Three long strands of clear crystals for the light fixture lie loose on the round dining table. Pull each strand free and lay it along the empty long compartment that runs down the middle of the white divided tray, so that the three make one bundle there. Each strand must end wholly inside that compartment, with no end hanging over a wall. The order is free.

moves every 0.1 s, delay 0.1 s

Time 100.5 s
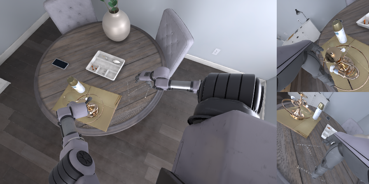C568 R512710349500600500409500541096t515488623i526605624m505606625r484606622l460602603e600631304 L405704301500600500591500459096t515512623i526395624m505394625r484394622l460398603e455605230

hold
B499498502
B497493509
B494486518
B491478527
B489471536
B486464544
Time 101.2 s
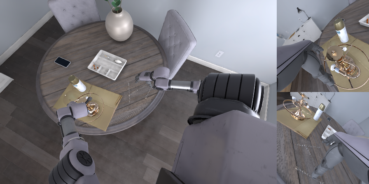C568 R506709351500600500408500540096t515488623i526605624m505606625r484606622l460602603e596630307 L401702300500600500592500460096t515512623i526395624m505394625r484394622l460398603e452603231

B484458551
B482452558
B481446566
B480442570
B478438576
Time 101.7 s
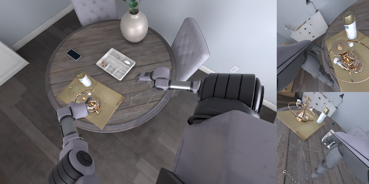C569 R511709351500600500408500540096t515488623i526605624m505606625r484606622l460602603e600630307 L406703300500600500592500460096t515512623i526395624m505394625r484394622l460398603e456603230

B477433581
B476432583
B476431584
B476431585
B476428587
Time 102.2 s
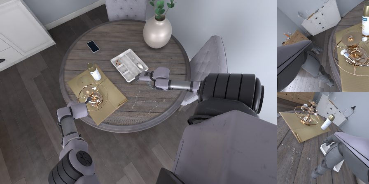C567 R512712356500600500408500538096t515488623i526605624m505606625r484606622l460602603e602633314 L408705303500600500592500462096t515512623i526395624m505394625r484394622l460398603e459606235

B477430584
B477431584
B477435580
B478437577
B479441572
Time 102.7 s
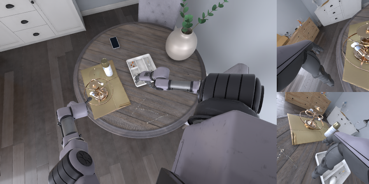C568 R503712354500600500407500538096t515488623i526605624m505606625r484606622l460602603e593633313 L398706301500600500593500462096t515512623i526395624m505394625r484394622l460398603e451607233

B481445566
B482450561
B484458552
B486463546
B488470537
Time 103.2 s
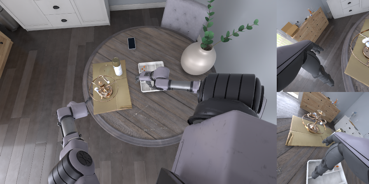C568 R507713352500600500408500539096t515488623i526605624m505606625r484606622l460602603e597634309 L403706300500600500592500461096t515512623i526395624m505394625r484394622l460398603e454607231

B491477528
B494485520
B496491511
hold
hold
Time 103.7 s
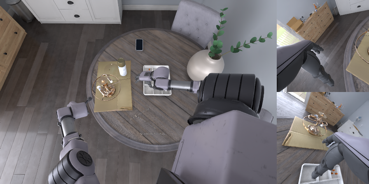C568 R507707357500600500409500541096t515488623i526605624m505606625r484606622l460602603e596627312 L402700307500600500591500459096t515512623i526395624m505394625r484394622l460398603e452601237

hold
hold
hold
hold
Rm500493500r500499500
Rm500467494r502480500l502492504
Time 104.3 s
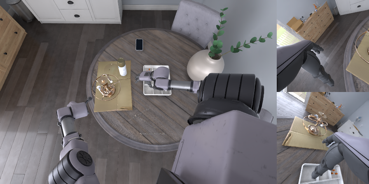C568 R507707357500600500409500541096t515488623i526605624m505606625r484606622l460602603e596627312 L402700307500600500591500459096t515512623i526395624m505394625r484394622l460398603e451601237

Rm500444473r504448487l508464505
Ri500499500m500448456r505437457l512440485
Rm500471460r503457447l511446458
Rm500491477r501484461l505472454
Rm500497492r500499483l501494472
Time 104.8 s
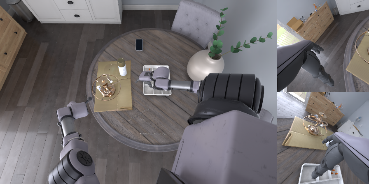C568 R507707357500600500409500541071t515488623i526604625m505544582r489540576l473538579e596627312 L402700307500600500591500459096t515512623i526395624m505394625r484394622l460398603e451601237

Rm500500495r500500494l500501490
R500500499500499500500t500501500i499494501m500500496l500501496
R501502493501496500500t500505501i499491501
R503504485502492500500t500508501i499489501m500500499
R504506475504487499500t500510501i499489499
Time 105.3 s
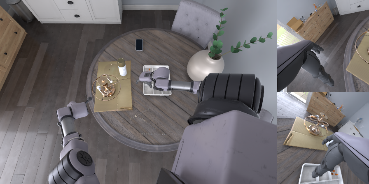C568 R508707355500600501407500537064t515491624i525597626m505543574r489540566l473538560e597627312 L402700307500600500591500459096t515512623i526395624m505394625r484394622l460398603e451601237

R504507470505484499500t500511501i499489494
R505508466505482500500t500511496i499489489
R506508465505482501500t500511491i499490486
R507509465505482501500t500511487i499491490
R506509465505481501500t500510487i499491494
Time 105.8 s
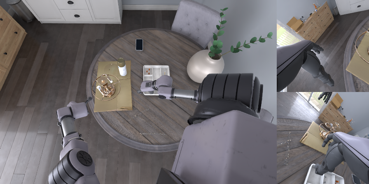C568 R510711339498599510400498509037t515509619i524578613m505543574r489540566l473538560e600629301 L402700307500600500591500459096t515512623i526395624m505394625r484394622l460398603e451601237

R506509466505481501500t500510492i499490499
R506509465505481501500t500510496i499495500
R506509464504481501500t500508499i499495500
R506509464504481502500
R506508466504481503500t500502500
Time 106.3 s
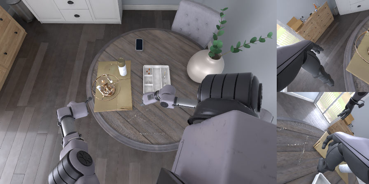C568 R513716321492598518403496475018t515523608i523568610m505543574r489540566l473538560e602630289 L402700307500600500591500459096t515512623i526395624m505394625r484394622l460398603e451601237

R507508466504481503500t500501500
R507509465504481503500t500502500
R506509465504481503500t500499499i500498499
R506509466504481504500t500502498i499495498m500500498r500501498l500500498
R506508467503482504500t500499500i500500501m500501500r500501500l500500499
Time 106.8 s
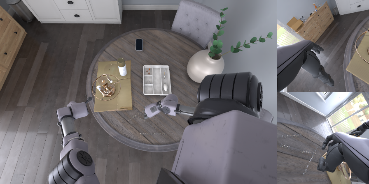C568 R516720303480596521417495444014t516525608i523566609m505543574r489540566l473538560e603629278 L402700307500600500591500459096t515512623i526395624m505394625r484394622l460398603e451601237

R506506473502486503500t500503500i500499500m500500499
R504505480501489502500t500501501i500503501m500500501r500500501l500500501
R502503489501494501500
R500501497500497501500
R500500500
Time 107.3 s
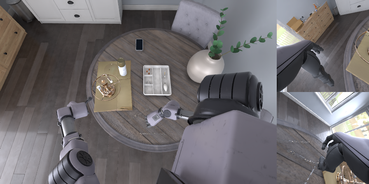C568 R518722292472594520430494429013t516527608i523566609m505544574r489540566l473538560e603629271 L402700307500600500591500459096t515512623i526395624m505394625r484394622l460398603e451601237

hold
R500501500
R500505500e500505499 L500505500e500505500
R500513500e500513499 L500513500e500513500
R500521500e499521499 L500522500e502524499
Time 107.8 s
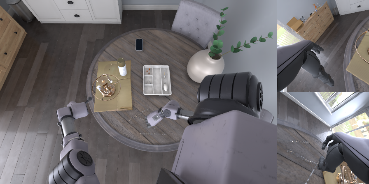C568 R518725289471594519429493430013t516527608i523566610m505544574r489540566l473538560e603631267 L402703306500600500591500458096t515512623i526395624m505394625r484394622l460398603e451603235

R500525500e499523500 L500525500e503530498
R500524500e499522500 L500524500e503529498
R500519500e501520499 L500520500e499518501
R500511500e502514499 L500512500e495506503
Le496499503
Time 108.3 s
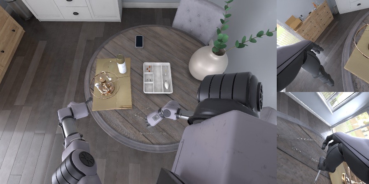C568 R521727283471594519430493429013t516527608i523566610m505544574r489540566l473538560e605633262 L405705297500600500591500459096t515512623i526395624m505394625r484394622l460398603e455607227

hold
hold
hold
R500502500
R500509498500501500500
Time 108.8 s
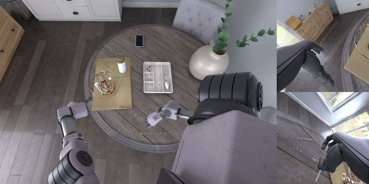C567 R521722289471594519430493429013t516527608i523566610m505544574r489540566l473538560e606629268 L405700305500600500591500459096t515512623i526395624m505394625r484394622l460398603e454601234

R501518496500503500500
R502527494500504500500
R502532494500504499500
R502531495500503499500
R501526496501503500500
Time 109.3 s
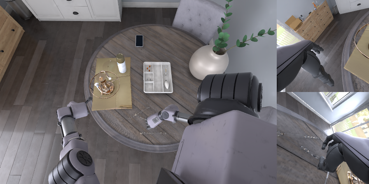C567 R521734287473594520426493433013t516527608i523566610m505544574r489540566l473538560e601632266 L405700305500600500591500459096t515512623i526395624m505394625r484394622l460398603e454601234

R501520498
R500515499
R499511501
R500508500
R501505500
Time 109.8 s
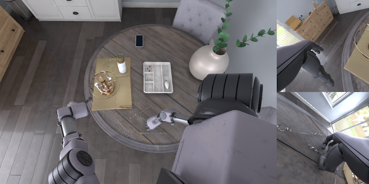C567 R521743286473594522425494434013t515527608i523566609m505544574r489540566l473538560e596636266 L405700305500600500591500459096t515512623i526395624m505394625r484394622l460398603e454601234

hold
Ri500500502
Rt500499502
Rt500501502
R502503500t500504501i499496501
hold
R501503500
Rt501502501i500497501
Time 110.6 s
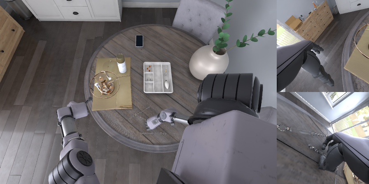C567 R522743286473594522425493435009t515529608i522564608m505544574r489540566l473538560e596636266 L405700305500600500591500459096t515512623i526395624m505394625r484394622l460398603e454601234

Ri500497502
R501502500i500497502
Rt501502500i500497501
Rt501503500i500496501
Ri500496501
Rt500503501
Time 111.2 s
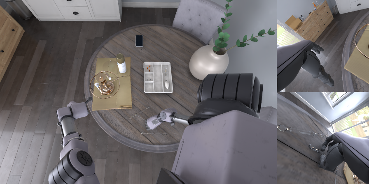C567 R521743286473594522425493435003t515533608i522558609m505544574r489540566l473538560e596636266 L405700305500600500591500459096t515512623i526395624m505394625r484394622l460398603e454601234

Rt500503501i500496501
Rt500499500i500500501
Rt501502499i500498499m500500499r500500499l500500499
Ri500497498m500500497r500500497l500500497
Rt501504499
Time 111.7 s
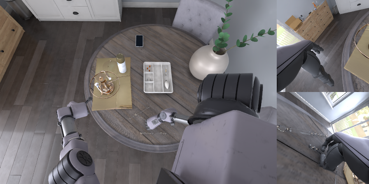C567 R521743286473594522425493435001t515534608i522556608m505544574r489540566l473538559e596636266 L405700305500600500591500459096t515512623i526395624m505394625r484394622l460398603e454601234

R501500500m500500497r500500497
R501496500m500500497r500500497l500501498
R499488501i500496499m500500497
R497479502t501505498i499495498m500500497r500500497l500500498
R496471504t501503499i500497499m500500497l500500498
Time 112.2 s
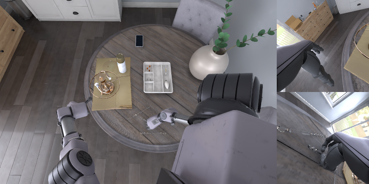C567 R521741286473594522425494434000t515535608i522556609m505544569r489541561l473539556e597635266 L405700305500600500591500459096t515512623i526395624m505394625r484394622l460398603e454601234

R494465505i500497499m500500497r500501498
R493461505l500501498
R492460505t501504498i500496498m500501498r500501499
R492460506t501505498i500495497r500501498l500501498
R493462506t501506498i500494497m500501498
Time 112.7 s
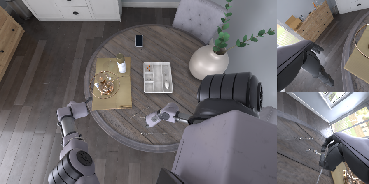C567 R518722289473594522425494434000t515535608i522555609m505544565r488542558l473539553e604630263 L405700305500600500591500459096t515512623i526395624m505394625r484394622l460398603e454601234

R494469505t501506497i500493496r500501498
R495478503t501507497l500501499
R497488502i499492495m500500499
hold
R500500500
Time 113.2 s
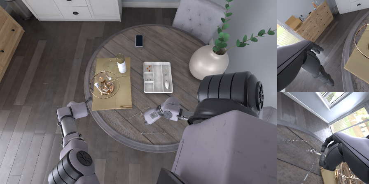C567 R516708291473594522425494434000t515536608i522555609m505545563r488543556l472540551e608627264 L405700305500600500591500459096t515512623i526395624m505394625r484394622l460398603e454601234

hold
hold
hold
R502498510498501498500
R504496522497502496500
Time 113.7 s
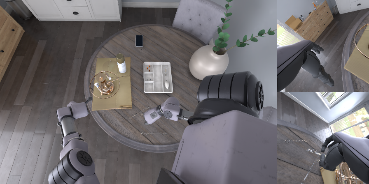C567 R516708291473594522425494434000t515536608i522555609m505545563r488543556l472540551e608627264 L405700305500600500591500459096t515512623i526395624m505394625r484394622l460398603e454601234

R506493537496503495500 L500500501
R508492545494504493500t501506497i499493496
R509491550493505492500t501503498i500496497
R509491552493505492500t501502499i500497498m500500501
R509491551494505493500r500500501l500499501
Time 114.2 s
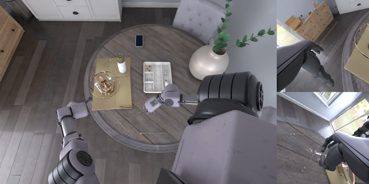C567 R520705309484598514421496439000t515535608i522555609m505545563r488543556l472540551e612621294 L405700305500600500591500459096t515512623i526395624m505394625r484394622l460398603e454601234

R510491552494505493500t501503499m500500502
R510491552493505493500
R509492551493505493500
R509494552495508494500
R509496552496511496500
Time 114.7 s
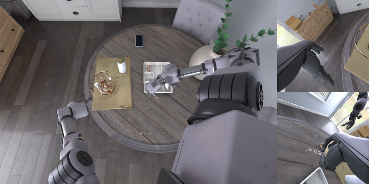C567 R525701335498600503415499447000t515535608i522555609m505545565r488543557l472540552e606601332 L405700305500600500591500459096t515512623i526395624m505394625r484394622l460398603e454601234

R510498549498514498500
R510499550500516500500
R511501549500517500500
R510501549500517500500
R510501550501517500500
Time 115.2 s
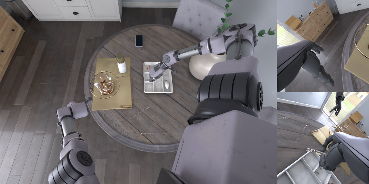C567 R531700361501600499405501470000t515535608i522555609m505545565r488543557l472540552e597589344 L405700305500600500591500459096t515512623i526395624m505394625r484394622l460398603e454601234

R511501550501517500500
R511501549501517500500i500496498r500499501l500500501
R510501549501517500500
R510501548501516500500
R510501545501516500500t501504498i500495497r500500499l500500499
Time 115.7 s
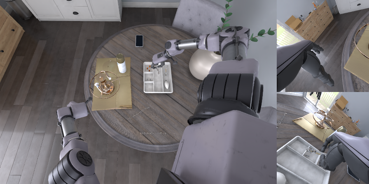C567 R536700387501600500400501500000t515535608i522555609m505545565r488542558l472540552e594594345 L405700305500600500591500459096t515512623i526395624m505394625r484394622l460398603e454601234

R508501539501514500500t501503499i500496498m500500499r500501499
R506501529501510500500t501504498i500496497
R503501515t501505498i500495496r500501499
R501500506t501503499i500497498
Rr500499500
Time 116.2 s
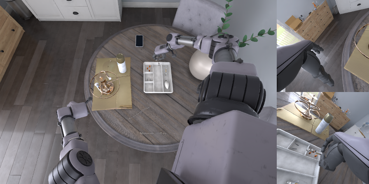C567 R540701404500600500402500520000t515535608i522555609m505545564r488543557l472540552e589602344 L405700305500600500591500459096t515512623i526395624m505394625r484394622l460398603e454601234

R500500500500501500500m500500501r500499501l500500501
hold
hold
R500505500
R501510500
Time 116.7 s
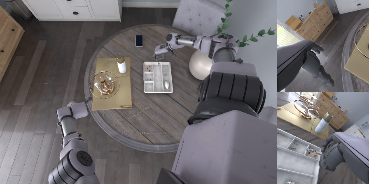C567 R540701404500600500402500521000t515535608i522555609m505545565r488542557l472540552e589602344 L405700305500600500591500459096t515512623i526395624m505394625r484394622l460398603e454601234

R501516499
R501519500
R501521497500501500500
R501519493
R502515488
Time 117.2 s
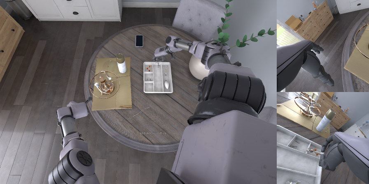C567 R540709404500600500402500521000t515535608i522555609m505545565r488542557l472540553e584610341 L405700305500600500591500459096t515512623i526395624m505394625r484394622l460398603e454601234

R500510483
R500509479
R500509478
R500511478
R500514477
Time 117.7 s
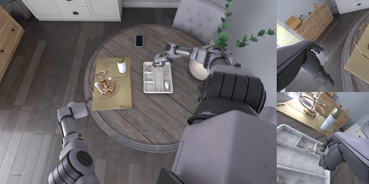C567 R540715395500600500402500522000t515535608i522555609m505545565r488542557l472540553e588613337 L405700305500600500591500459096t515512623i526395624m505394625r484394622l460398603e454601234

R499518477
R499519477
R499519478
R500519479
R500518480
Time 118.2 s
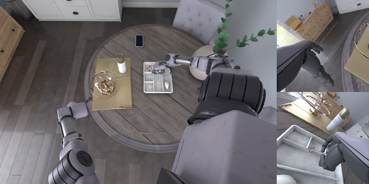C567 R540724383500600500402500522000t516535608i522555609m505545565r488542557l472540553e591618330 L405700305500600500591500459096t515512623i526395624m505394625r484394622l460398603e454601234

R500517482
R500516484
R500515485
R500512488
R500509491
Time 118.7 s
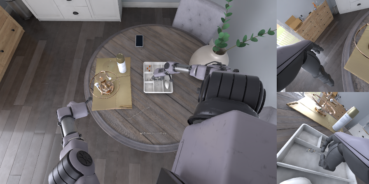C567 R540732374500600500402500522000t516535608i522555609m505545565r488542557l472540553e590624324 L405700305500600500591500459096t515512623i526395624m505394625r484394622l460398603e454601234

R500504495
hold
hold
hold
hold
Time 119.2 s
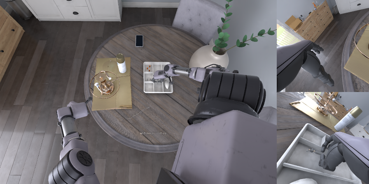C567 R540735371500600500402500522000t516535608i522555609m505545565r488542557l472540553e590625322 L405700305500600500591500459096t515512623i526395624m505394625r484394622l460398603e454601234

Rt500502499
Rt500501500i500499500
Rt500499500i500501500
hold
Rt500498500i500501500
Ri500502500
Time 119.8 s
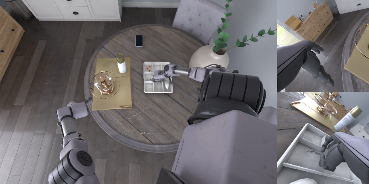C567 R540735371500600500402500522001t515534608i522555609m505545565r488542557l472540553e590625322 L405700305500600500591500459096t515512623i526395624m505394625r484394622l460398603e454601234

Rt500497500i500505500m500499502r500499502l500499501
Rt500494500i501508500m500499505r500499505l500499504
Rt500493500i501508500m500500506r500498506l500499505
Rt500496500m500500506r500499505l500499505
Rm500500505r500499504
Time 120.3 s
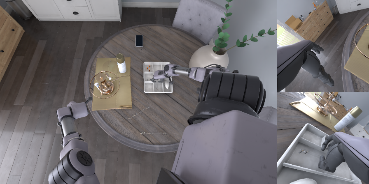C567 R540735371500600500402500522010t515529608i522563609m505544569r489541562l473538556e590625322 L405700305500600500591500459096t515512623i526395624m505394625r484394622l460398603e454601234

hold
Rl500500501
R500499500r500500501
R500496500
R500489501
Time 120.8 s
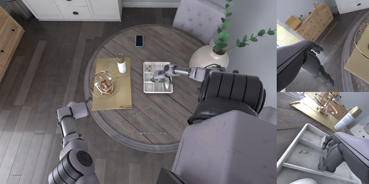C567 R540734371500600500402500522013t515527608i523565609m505544574r489540566l473538559e590625322 L405700305500600500591500459096t515512623i526395624m505394625r484394622l460398603e454601234

R500482500
R500474499500499500500
R499471497500497500500
R496475493501493500500
R493483489502489500500
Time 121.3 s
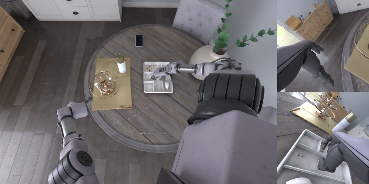C567 R540723371501600500402501519013t515527608i523565609m505544574r489540566l473538559e598617325 L405700305500600500591500459096t515512623i526395624m505394625r484394622l460398603e454601234

R490493484502485501500
R489498482502482501500
R489500482503481501500
R489501481503480501500
R490501482503481501500
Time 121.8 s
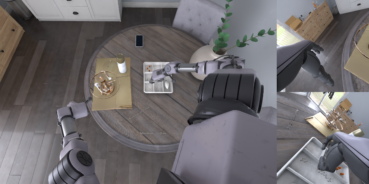C567 R535720363499600506401499489013t515527608i523565609m505544574r489540566l473538559e600613326 L405700305500600500591500459096t515512623i526395624m505394625r484394622l460398603e454601234

R489501482502481501500
R489501481502481502500
R490501481502481502500
R490500482502481502500
R490500483502481502500
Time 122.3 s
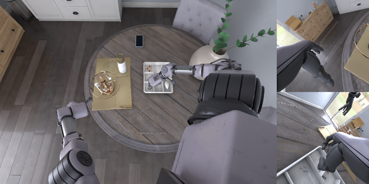C567 R529721353493599509410498456013t515527608i523565609m505544574r489540566l473538559e598617324 L405700305500600500591500459096t515512623i526395624m505394625r484394622l460398603e454601234

R490501482502481502500
R490501481502481502500
R490501481502481502500
R490501481502481502500
R490501482501481503500
